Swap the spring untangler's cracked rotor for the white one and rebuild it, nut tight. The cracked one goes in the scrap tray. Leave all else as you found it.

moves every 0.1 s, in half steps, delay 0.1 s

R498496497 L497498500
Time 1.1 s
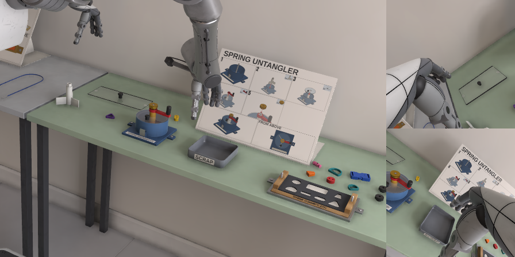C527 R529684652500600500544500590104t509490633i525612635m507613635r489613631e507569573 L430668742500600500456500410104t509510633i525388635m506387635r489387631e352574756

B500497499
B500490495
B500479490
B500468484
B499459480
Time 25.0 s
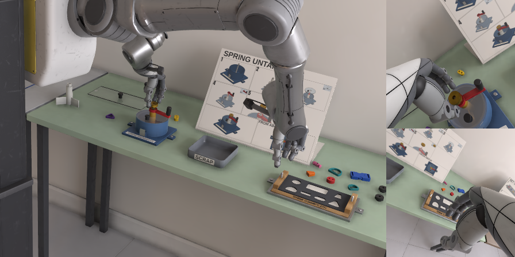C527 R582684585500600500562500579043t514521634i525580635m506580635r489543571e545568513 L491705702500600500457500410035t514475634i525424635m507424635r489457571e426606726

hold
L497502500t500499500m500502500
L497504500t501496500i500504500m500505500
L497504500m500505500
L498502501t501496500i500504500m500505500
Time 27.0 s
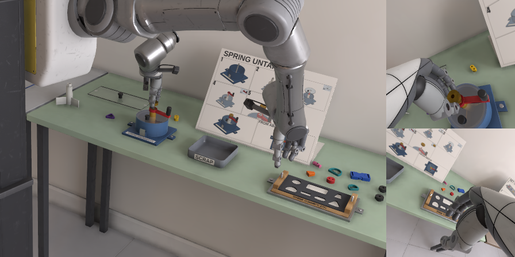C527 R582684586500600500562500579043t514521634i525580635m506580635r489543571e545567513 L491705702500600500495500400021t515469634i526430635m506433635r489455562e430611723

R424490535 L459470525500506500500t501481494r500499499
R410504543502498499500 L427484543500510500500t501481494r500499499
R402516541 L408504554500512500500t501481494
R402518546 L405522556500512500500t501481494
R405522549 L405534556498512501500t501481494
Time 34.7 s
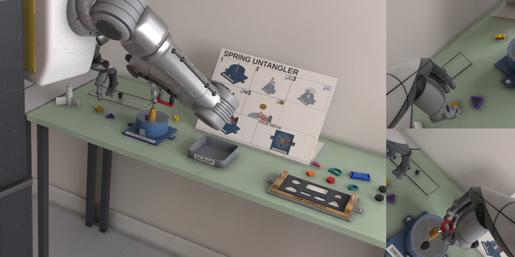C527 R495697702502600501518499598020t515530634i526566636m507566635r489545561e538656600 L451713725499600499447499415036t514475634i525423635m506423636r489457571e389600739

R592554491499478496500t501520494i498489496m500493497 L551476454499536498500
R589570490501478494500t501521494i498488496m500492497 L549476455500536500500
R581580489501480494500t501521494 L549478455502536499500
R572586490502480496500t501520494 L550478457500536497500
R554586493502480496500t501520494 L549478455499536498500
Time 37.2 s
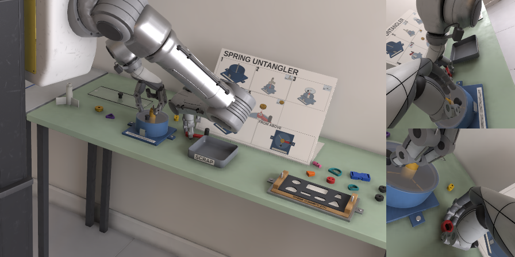C527 R525729700508600503490498599023t515528634i526567635m506567635r489546560e543654591 L488711693500600500400500497028t515471634i525427635m506428636r489457571e418597731

R499482498i500502500m500501500 L497518500t500497500i500504500m501505500e491526501
R499464498t500498500i500504500m500503500 L499508498t500497500i500504500m501505499e491520501
R499454498t499494500i500509500m500508500r500499503 L498502497t500497500i500505500m500506499
R499454498t499493500i500510500m500509500r500497506 Lt501497500i500505500m500505500
R499470498t499496500r500497507 L497500500t501496500i500505500m500504500
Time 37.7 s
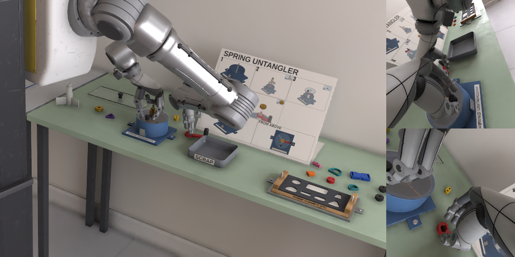C527 R525723699508600503490498600033t514524634i526574635m506573635r489545562e546650590 L488714693500600500400500498016t516467634i525433635m507436635r489457571e415602732

Rt500499500m500504501r500498507 Li500505500m500504500
Rt500501500r500500505 Lt500501500i500505500m499500500
Li500505500m500499500
Rt500501500i499500500r500501502 Li500505500
Rr500500501 Lt501494499i500502499m500503499
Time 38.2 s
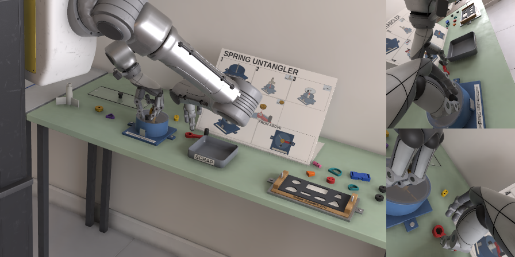C527 R525720699508600502490498600041t514522634i526579635m506579636r489543570e547649591 L488714693500600500400500498012t516467634i526440636m507437635r489457571e415602732

Lt502485496i499504498m499507497r500499498
Lt502477492i498507496m499511495r500500497
Lt502481494m500509496r500500497
L496498498t501484495i498508497r500500497
Lt501485495r500500497
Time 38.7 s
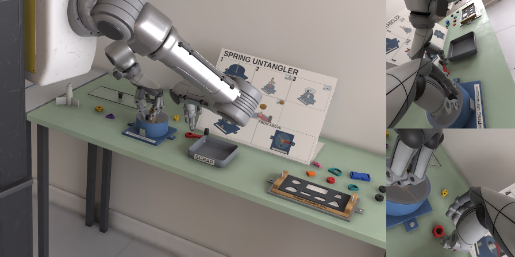C527 R525720699508600502490498599040t514523634i525579635m506579636r489543571e547649591 L488714693500600500400500498008t516463634i526441635m507439635r489457568e415602732

Lt501484495m499509496r500500497
Lt501484495r500499497
Lt501484495r500499497
L497490500t501484495r500499497
R497496500 L497476500t501484495r500499497
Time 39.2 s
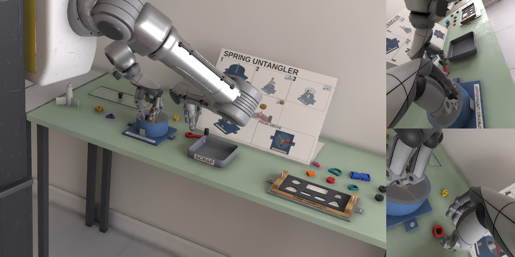C527 R525720699508600502490498599040t514523634i525579635m506579636r489543571e547649591 L488714693500600500400500498008t516464634i526441635m507439635r489455563e415602732

R490484500 L497452500500502500500t501484495
R477466502500500503500 L497424500500506500500t501484495r500499499
R455458503498502504500 L476418500500516500500t501483494i498509496m500510495r500499499
R431458503498502504500 L444434504501526502500t501481493i498510496m499511495
R413464506499502506500 L413464506498534501500t501478492i497511495m499512494e451440513
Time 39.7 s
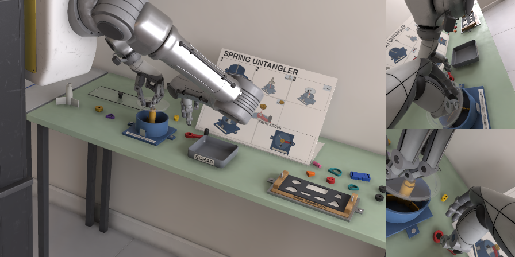C527 R518714700506600502491499600040t514523634i525579635m506579636r489543571e546649592 L485699693501600500400501506007t516464634i526441635m507439635r489454560e411584734

R404470507497502507500 L400494508498538501500t501477491e434474518
R409476507497502507500 L394516510498538501500t501477491m500512494e437490516
R417478505499502506500 L394526510498536501500t501477491
R438484503 L400534508498536501500t501478492
R460490499500502503500 L407546505500538503500t501478492
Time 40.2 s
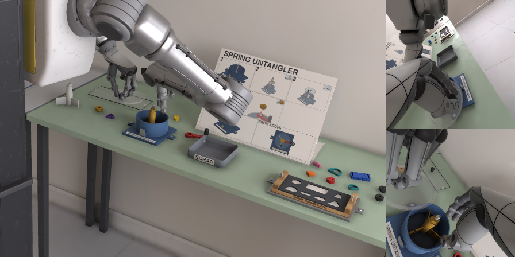C527 R496707702501600501493499600040t514523634i525579635m506579636r489543571e540654599 L459700696501600500407501538007t516463634i525441635m507439635r489454560e395580738

R479494498 L419562504500538503500t501477492
L438580503500538503500t501477492
L460588502501534502500t501477491
L478584501500530500500t501477491
L489566498500522500500t501477491e546550489
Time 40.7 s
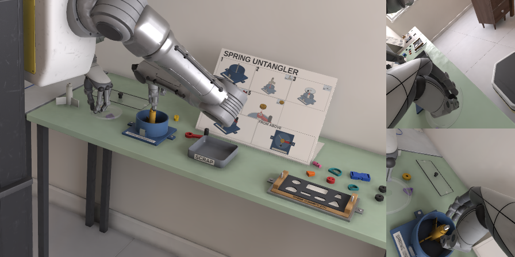C527 R492707702500600500494500600040t514523634i525579635m506579636r489543571e539655600 L443719697500600500424500565007t516463634i525441635m507439635r489454560e401592737

L495542496t500477491e535534490
L500520497t500477491e514520495
L500508497t499485495i499508498m499509496
Lt499485495
L499498498t499485495i498508497
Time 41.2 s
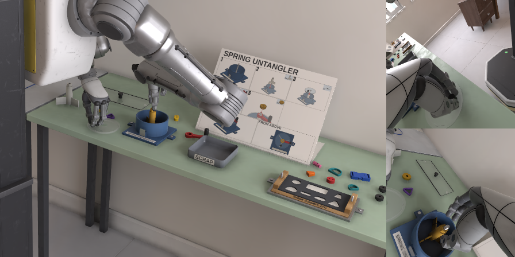C527 R492707702500600500494500600040t514523634i525579635m506579636r489543571e539655600 L442727697500600499429500570007t516463634i526441635m506439635r489454560e404597736

L499498498t499485495
Lt499485495
Lt499485495
L500496497t499485495
Lt499485495
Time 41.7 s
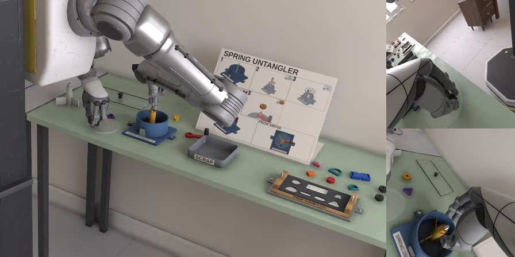C527 R492707702500600500494500600040t514523634i525579635m506579636r489543571e539655600 L442727697500600500429500570007t516463634i525441635m506439635r489454560e404597736

Lt498485495
Lt498485495
Lt498485495
R499500498t500502500i500499500m500498500 Lt499488497i499506498m500507497
R499514498t501505500i500496500m500494500 L499502498t499496499i500502499m500502499
R497528500i500496500 Lt500500499i500499500m500499500
R499532498t501504500i500496500m500494500 Lt500500499
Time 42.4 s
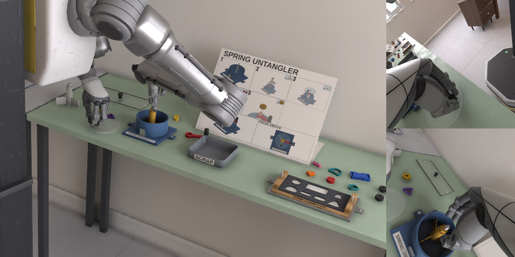C527 R492709702500600500494500600034t514526634i525577635m506575636r489543571e538656600 L443727697500600500429500570009t516464634i526440635m506438635r489454560e404597736

R499526498t501504500i500496500m500494500e496504501 L500498497t500501500i499499500m500499500
R500516497i500496500m500494500e500500503 L500482497i500499500m500499500
R500508497t501504500i500496500m500494499e498500501 L499462498t500502500i500497500m500497500
Rt501504500i500496500m500494499e497502502 L499454498t499506500i500490500m500491500r500501503
Ri500496500m500495500 L499456498t498510500i500487500m500489500r500501506
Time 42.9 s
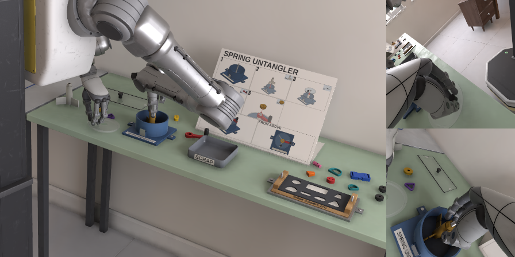C527 R492714702500600500494500600021t515531634i525570635m506566635r489543571e537657599 L443723697500600500429500570014t516467634i525437635m506435635r489454560e404591737

R499498498t500499500i500495500m501500500 L499474498t498511500i500487500m500488500r500501506
Ri500495500m500501500 Li500491500m501492500r500501506
Ri500495500 L500498497t500503500r500501505
Ri500495500 Lt500499500r500501504
Rt500502500i500499500m500499500 Lt500499500
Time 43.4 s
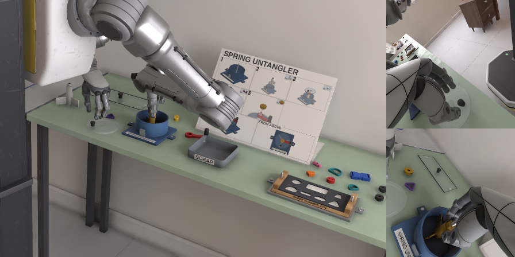C527 R492714702500600500494500600018t515530634i525564636m507566636r489543571e537657599 L443718697500600500429500570041t514478634i525422635m507421636r489456569e404588737

Rt501510498i499497498m500496498r500500499
R500496497t501514497i499496498m500494498r500500497 L497498500500498500500
R500484497t501512497i499495498m500495498 L493490507500484500500
R499466498t501513497i499493498m500494498r500500497 L487482517500470500500
R497438500t501515495i499492497m500492496r500500497 L480482524500464500500
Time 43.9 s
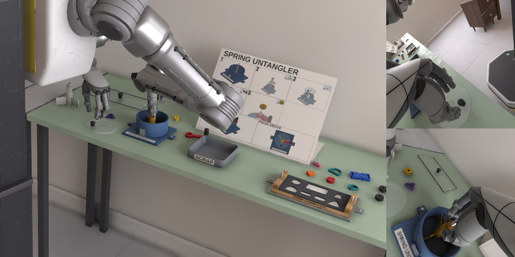C527 R492712702500600500494500600015t516533634i525564635m507564635r489543568e538656599 L442717698500600500424500565040t514477634i525421635m507421636r489456571e397587738

R499416498t501516495i499491497r500500497 L478486528500462500500
R499400498t501517494i498491497m499491496r500500497 L481488528500462500500
R504398495t501520494i498490497m499491496r500501497 L481492528502462499500
R530418481t502522492i498489496m499489495r500501497e542446497 L481492528502462499500
R556448462t502523492i498488495r500501497 L479492530500462500500
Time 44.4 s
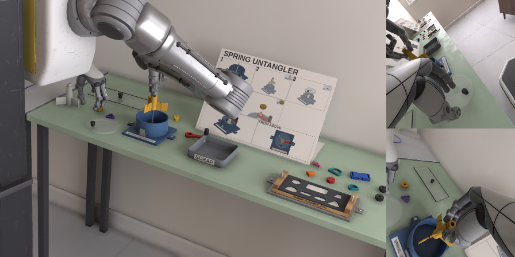C527 R492690701500600501494499600013t516534634i526563635m507564635r489544563e545646601 L437714706499600500406500535040t514477634i525421635m507421636r489456571e374591739

R577480450t502523492r500501498 L478492528500462500500
R585508444t502522492 L480494527502462499500
R590524443t502523492r500502499 L480494527502462499500
R588528444t501520493i498490497m500490496 L479494530502464499500
R586528445t501523492i497489496m499489495 L479494530500464497500
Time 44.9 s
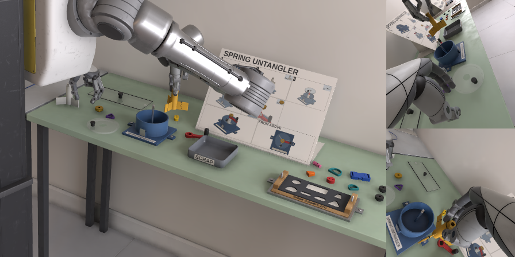C527 R513689689500600501494499600013t516534634i526562635m507564635r489546561e555639581 L432713714499600500400499501040t514477634i525421635m507421636r489456571e352598735

R586528445t501523492 L479496530500462497500
R586528445t501522492e518466433 L479494530502462499500
R585530447t501522492m500489495e516466440 L479494530502462499500
R579532448t501522492e510472446 L479494530502462499500
R571532454t501522492e506480457 L481494528500462500500
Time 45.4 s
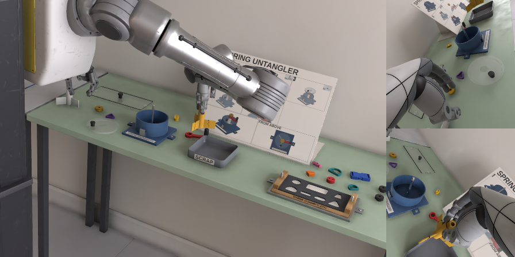C527 R536697675500600500494500600013t516534634i525563635m506564635r489547560e559632564 L426712723500600499405500467040t514477634i525421635m507421636r489456571e337604729

R547526469t501522492e503488473 L479494530500462500500
R524522482t501522492 L479496530503462500500
Rt500519494i499490496m500491496 L481494528503464500500
R500502497t500515495i499492497m500493497 L481494528502464499500
Rt499515495 L479494530502462499500
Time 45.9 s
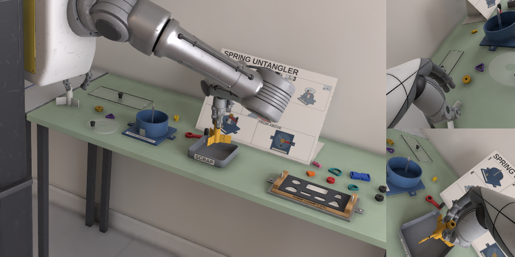C527 R545703670500600500494500600013t516534634i526563635m506564635r489547560e560630560 L421710731500600500422500438040t514477634i525421635m507421636r489456571e331607726

Rt499515495 L478494528500462500500
Rt499515495 L479494530501462502500
Rt499515495 L479494530501464502500
Rt499515495 L481496526501468502500
Rt499516495 L485496521503474500500
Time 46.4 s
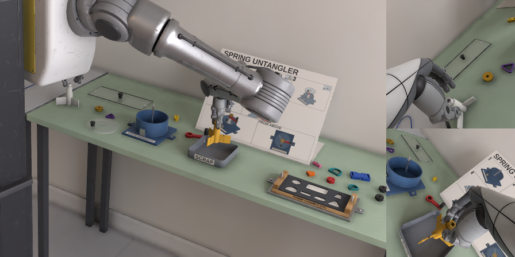C527 R544703670500600500494500600014t516533634i526563635m506564635r489547560e560630560 L415709739500600499447499415040t514477634i525421635m507421636r489456571e329609724

Rt499516495 L493496510502484499500
R499498498503500500500t499516495
Rt499516495
R500498497500500500500t499516495 L500500497501500502500
Rt499515495
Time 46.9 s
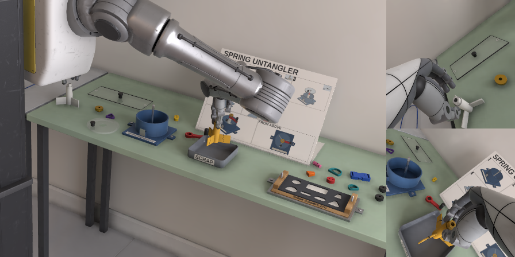C527 R544703670500600501494499600014t516533634i526563635m506564635r489547560e559631559 L414709741500600500456500410040t514477634i525421635m507421636r489456571e329609724

R499498498t499515495
Rt499516495 L499498498
R498500497503500500500t499516495
R496504495504500499500t499515495
R496520495t499515495
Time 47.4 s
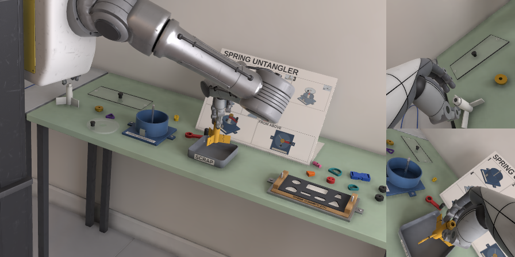C527 R544703669500600502494498600014t516533634i526563635m506564635r489547560e559631558 L414709741500600500456500410040t514477634i525421635m507421636r489456571e330609724

R496534495t499515495
R499542498t499515495
R500542497t499515495
R499534498t498515495
R499522498t498515495
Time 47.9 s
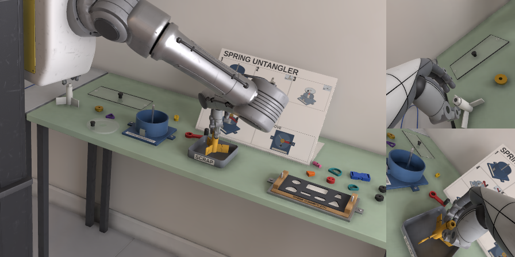C527 R544713669500600502494498600014t516533633i526563635m506564635r489547560e556638559 L414709741500600500456500410040t514477634i525421635m507421636r489456571e330609724

Rt498515495
Rt498515496
Rt498515496
Rt498515495
R500500497t499512497i499494498m500495498 L499500498t500499500i500501500m500502500
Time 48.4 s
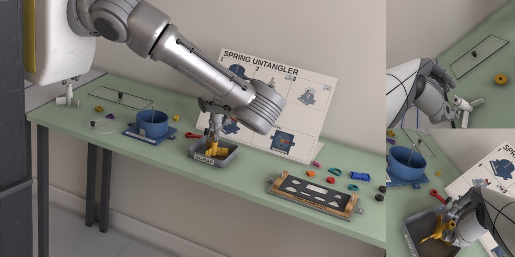C527 R544715669500600503494497600014t516533634i526563635m506564635r489547560e556639559 L414709741500600500456500410040t514477634i525421635m507421636r489456571e330609724

Rt499504499i500498499m500498499 L499514498t501496500i500505500m500505500
R499502498t500499500i500501500m500501500 L499528498m500505500
L499530498t501496500i500505500m500506500
R499496498t500499500i500501500m500501500 L497524500t501497500i500505500m500506500
R500480497i500501500m500501500 L499516498t500497500i500505500m500506500
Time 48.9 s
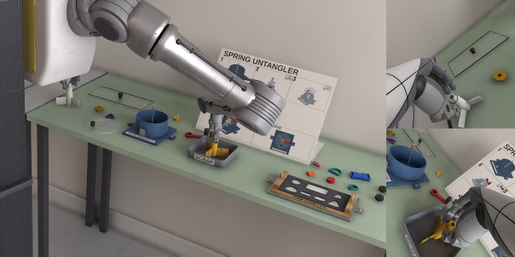C527 R544715669500600503494497600017t515531634i526564635m506565635r489547560e556639559 L414715742500600500456500410028t515472634i525428635m507429636r489456571e331614724

R500462497t500497500i500503500m500503500 L500508497t500497500i500505500m500506500
R499454498t499494500i500509500m500508500r500499503 L499502498t501497500i500505500m500506500
R499456498t499491500i500512500m500511500r500499506 Lt501496500i500505500m500506500
R499472498t499491500i500512500m500511500r500499506 Li500505500m500506499
Rt499495500m500507500r500499506 Lt500501500i500505500m500501499
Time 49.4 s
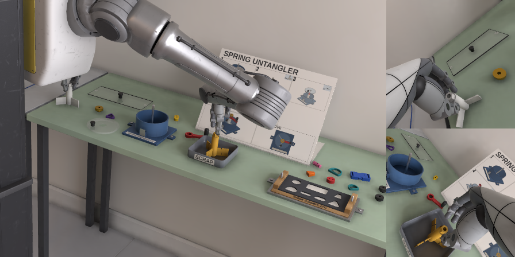C527 R544706669500600503494497600038t514523634i526576635m507577635r489546566e558634558 L414716741500600500456500410017t515469634i525436636m507436636r489456571e331615724

Rt500499500r500498505 Li500505500
hold
Rr500499502 Lt501488497i499503498m499506498
Lt502480495i499506497m499509497r500500497
L499494498t502484497i499504498m500507498
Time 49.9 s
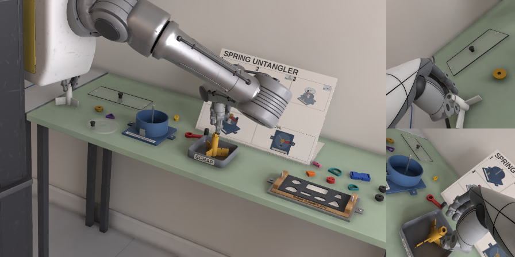C527 R544706669500600503494497600042t514522634i526580635m507580635r489543571e558633558 L414716742500600500456500410014t515468634i525438635m506438635r489456570e331615724

L500468497t501484496i499507498m500508497r500500497
L500438497t501483495i498508497m499510496r500500497
L504412495500506500500t501481494i498509496m499511494r500500497
L509400491500512500500t502480493i498510496m499512494r500500497
L526400484500514500500t502477492i498511496m500512494r500499497
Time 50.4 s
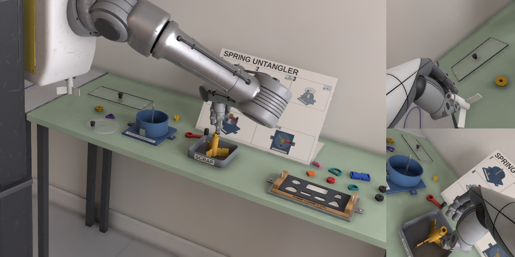C527 R544706669500600503494497600042t514522634i526580635m507580635r489543571e558633558 L415700741500600501452501412013t516468634i526439635m507438635r489456565e328603724

L547412473498516501500t502475491m499513494r500499497e516456516
L570440464498518501500t502476492r500499497e543488526
L586468455497520500500t502476492r500499498
L593488451499518498500t502476491r500499498
L594496450500518500500t502476491r500499499
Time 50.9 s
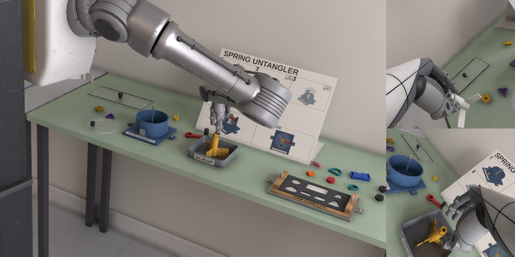C527 R544706669500600503494498600042t514522634i526580635m507580635r489543571e558633558 L433687732500600500439500421013t516467634i526439635m506438635r489454561e338602730

L595500447500518500500t502476491
L593500448500518500500t501477492i497512495
L594502450500518500500t501477492m500514493
L594502450500518497500t501477492
L594500450500518497500t501476492
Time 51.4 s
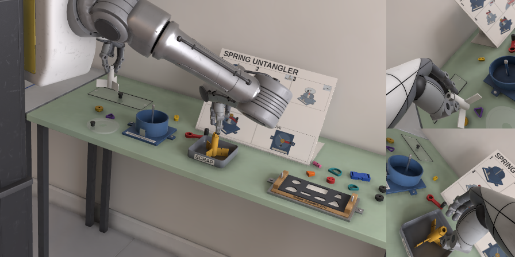C527 R544706669500600503494497600042t514522634i526580635m507580635r489543571e558633558 L458687719500600500427500432013t516467634i525439635m506438635r489454560e362613736

L593500448500518500500t501476492
L593500448500518500500t501476492
L594500450500518497500t501476492i498511496
L589500453500518497500t501476492
L582500456502516499500t501476492
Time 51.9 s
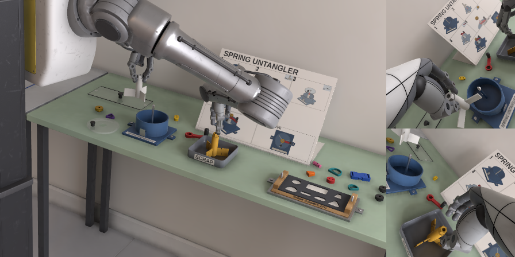C527 R544706669500600503494497600042t514522634i526580635m507580635r489543571e558633558 L483688707500600500417500444013t516467634i525439635m506438635r489454560e387620735

L559500465500512500500t501476492
L536498479499508498500t501476492
L513498491t500476492
Lt500476492
Lt500476492
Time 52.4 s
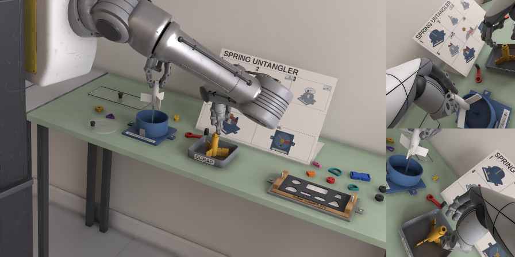C527 R544706669500600503494497600042t514522634i526580635m507580635r489543571e558633558 L493688702500600500414500450013t516467634i525439635m506438635r489454560e397621733

Lt500476492
Lt500476492
Lt500476492
Lt500476492
L496498501t500476492
Lt500476492
Lt500476492
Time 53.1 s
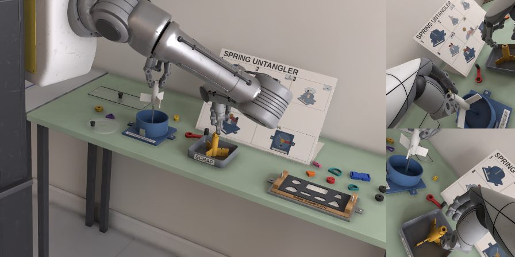C527 R544706669500600503494497600042t514522634i526580635m507580635r489543571e558633558 L493688702500600500414500450013t516467634i525439635m506438635r489454560e396621734

Lt500476492
Lt499476492
L496500498503502500500t499476492
L495500496507508500500t499476492
L496506495507510500500t499476492
L496514498504506499500t499476492
L496524498t499476492
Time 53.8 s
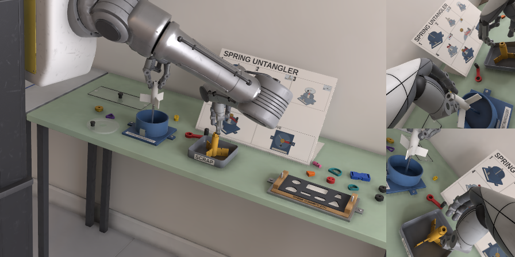C527 R544706669500600503494497600042t514522634i526580635m507580635r489543571e558633558 L492690701500600504411502454013t516467634i525439635m506438635r489454560e396621733

L497530500t499476492
L497542500t499476492
L497558500t499476492
L497568500t499476492
L496570498t499476492
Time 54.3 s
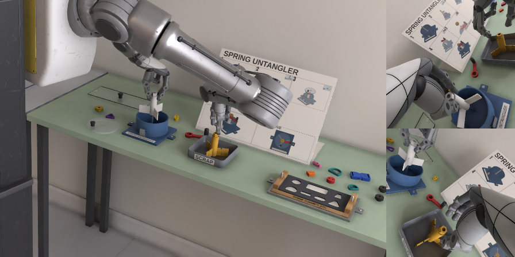C527 R544706669500600503494497600042t514522634i526580635m507580635r489543571e558633558 L492703701500600504411502454013t516467634i525439635m506438635r489454560e396628731

L497562500t499476492
L497546500t498476492
L497524500t498476492
L496510498t498476492
Lt498476492
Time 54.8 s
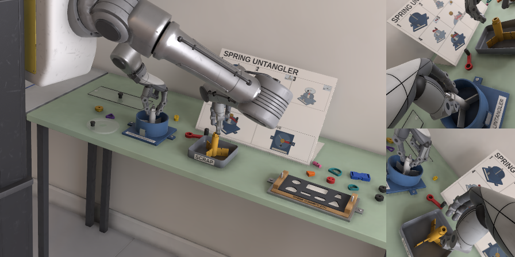C527 R544706669500600503494497600042t514522634i526580635m507580635r489543571e558633558 L492714701500600504411502454013t516467634i525439635m506438635r489454560e397634728

Lt498476492
Lt498476491m500514492
Lt499488496i499505498m500507496
L497500500t500499500i499500500m499500500
L497502500t500501500i500499500m499500500
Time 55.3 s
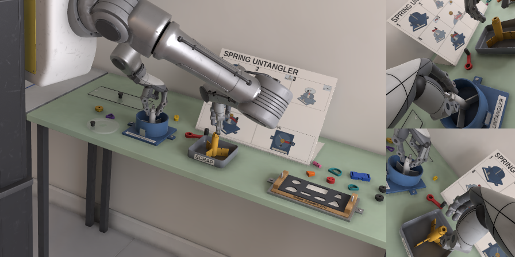C527 R544706669500600503494497600042t514522634i526580635m507580635r489543571e558633558 L492714701500600504411502454014t515468634i526438635m506437635r489454560e397634728

Lm500499500
L497482500t500501500i500499500
L497450500i500499500m500499500
L479428498t499504500i500495500m500495500
L445426495t499507500i500489500m500489500r500502505
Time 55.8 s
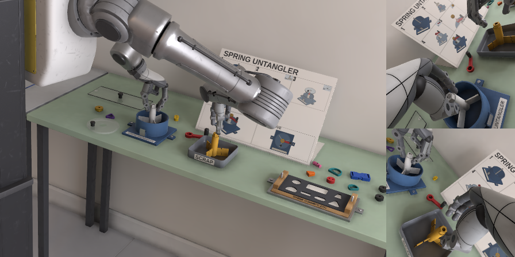C527 R544706669500600503494497600042t514522634i526580635m507580635r489543571e558633558 L491706701500600504411502454020t515471634i526434636m506434636r489454560e395630730

L413444491t499508500i500487499m500488500r500501506e429470521
L393472491t499504500i500491500m500493500r500501506
L385494491t500499500i500497500r500501506
R497498500 L384504490r500501505
L394510490
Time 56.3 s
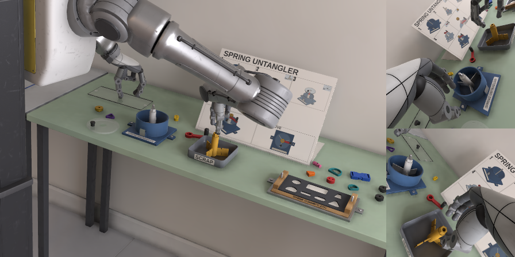C527 R544706669500600503494497600042t514522634i526580635m507580635r489543571e558633558 L462699699501600504411503454036t514475634i526423635m506423636r489456570e373624734

L410514491
L434516493500510503500
L460514496500524503500
L477512499498536501500
L482510498498538501500
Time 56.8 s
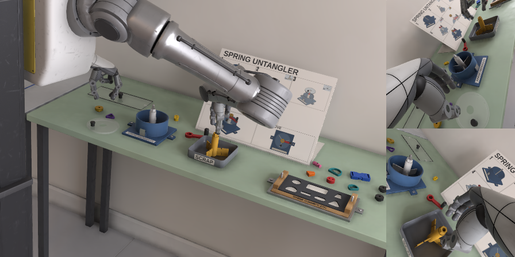C527 R544706669500600503494497600042t514522634i526580635m507580635r489543571e558633558 L450703698500600504405502468036t514475634i526423635m506423636r489456571e359619733

L482512498498538501500
L483512497498540501500
L486514498498540501500
L487514499498538501500
L489516498497538500500
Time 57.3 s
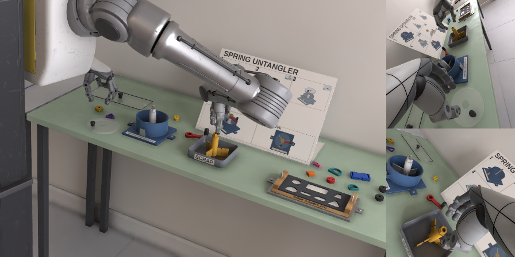C527 R544706669500600503494497600042t514522634i526580635m507580635r489543571e558633558 L446706697500600503400500503036t514475634i526423635m506423636r489456571e359609736

L490518500497538500500
L492518499498540501500
L492518499498540501500
L494518499498538501500
L494518499500538503500
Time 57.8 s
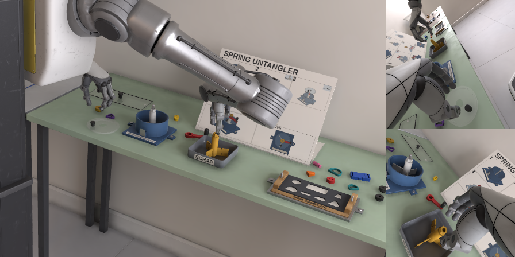C527 R544706669500600503494497600042t514522634i526580635m507580635r489543571e558633558 L444712697502600502407501537036t514475634i526423635m506423636r489456571e375596739

L494518499500540503500
L496518501500540503500
L496518501500538503500
L497520500500538503500
L497520500500538503500
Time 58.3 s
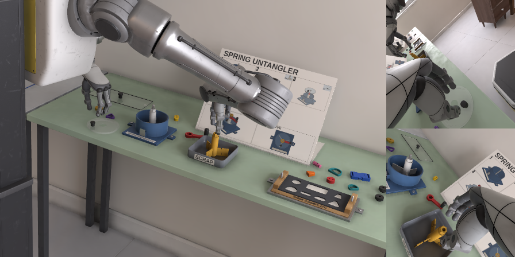C527 R544706669500600503494497600042t514522634i526580635m507580635r489543571e558633558 L443717697501600501425500567036t514475634i526423635m506423636r489456571e402587737

L497520500500538503500
L497514500500530503500
hold
hold
hold
